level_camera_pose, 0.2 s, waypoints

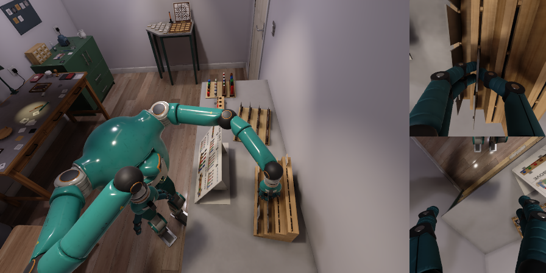R -232 675 247, 0 100 0, 61 0 79, 126, tips 0 -75 146, 12 74 147, -12 74 147. L 226 926 398, 7 100 -1, 98 -7 -18, 0, tips 0 7 145, 12 -7 146, -12 -7 146. Base. Camera 1041, -6 76 65, 100 8 0
R442669312500600500561500579126t500500500i500500500m500500500 L557731349507600499598493482000t500500500i500500500m500500500 B500500500

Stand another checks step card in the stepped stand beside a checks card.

L556732349t500497499i500503499m500502499
